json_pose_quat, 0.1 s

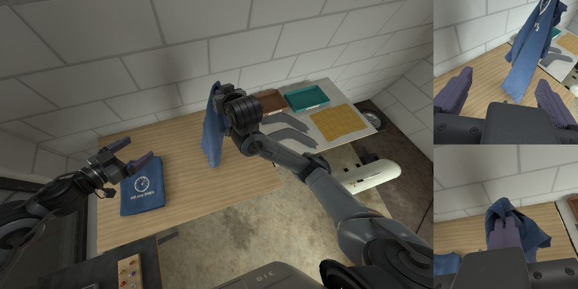R 580 -152 619, 84 -1 -54, -1 -100 0, 3. L 490 167 563, 59 -70 -41, -76 -64 0, 94. Base. Head -18 65. Camera 218 -19 1017, 40 -13 -90, -32 -95 0
{"right": {"position": [0.580, -0.152, 0.619], "rotation": [0.003, 0.876, -0.005, 0.482], "gripper": 0.003}, "left": {"position": [0.490, 0.167, 0.563], "rotation": [0.228, 0.760, -0.355, 0.495], "gripper": 0.094}, "base": [0.000, 0.000, 0.000], "head": [-0.321, 1.130]}

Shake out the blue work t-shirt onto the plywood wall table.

{"right": {"position": [0.595, -0.147, 0.653], "rotation": [-0.006, 0.860, 0.005, 0.511], "gripper": 0.000}, "left": {"position": [0.490, 0.167, 0.564]}}
